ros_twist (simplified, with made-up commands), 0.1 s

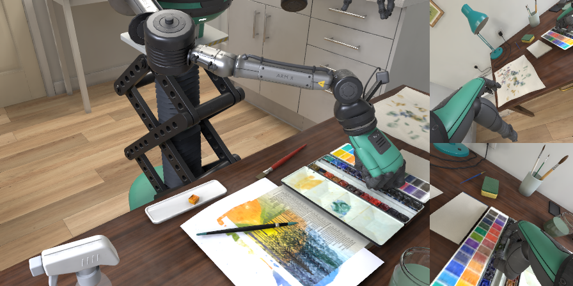R 678 -97 786, -14 22 -96, 98 -8 -16, 5, tips 18 32 107, 18 59 108, 7 45 66, -10 41 59, -22 41 54. L 407 330 999, 0 0 -100, -100 0 0, 96, tips 15 12 123, 21 -106 124, 4 -106 125, -13 -107 122, -28 -104 102. Base. Camera 863 -753 1270, -58 60 -55, 72 69 0

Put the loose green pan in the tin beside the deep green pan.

right_twist: {linear: {x: 0.000, y: -0.004, z: -0.002}, angular: {x: -0.06, y: -0.07, z: 0.01}}
right_gripper: {position: 0.000}
right_thumb: {thumb_x: 0.003, thumb_y: 0.015, thumb_z: -0.015}
right_index: {index_x: 0.000, index_y: 0.000, index_z: 0.000}
right_middle: {middle_x: 0.000, middle_y: 0.000, middle_z: 0.000}
right_ring: {ring_x: -0.010, ring_y: 0.014, ring_z: -0.005}
right_little: {little_x: 0.000, little_y: 0.000, little_z: 0.000}
left_twist: {linear: {x: 0.000, y: 0.000, z: 0.000}, angular: {x: 0.00, y: 0.00, z: 0.00}}
left_gripper: {position: 0.096}
left_thumb: {thumb_x: 0.000, thumb_y: 0.000, thumb_z: 0.000}
left_index: {index_x: 0.000, index_y: 0.000, index_z: 0.000}
left_middle: {middle_x: 0.000, middle_y: 0.000, middle_z: 0.000}
left_ring: {ring_x: 0.000, ring_y: 0.000, ring_z: 0.000}
left_little: {little_x: 0.000, little_y: 0.000, little_z: 0.000}
cmd_vel: {linear: {x: 0.000, y: 0.000}, angular: {z: 0.00}}
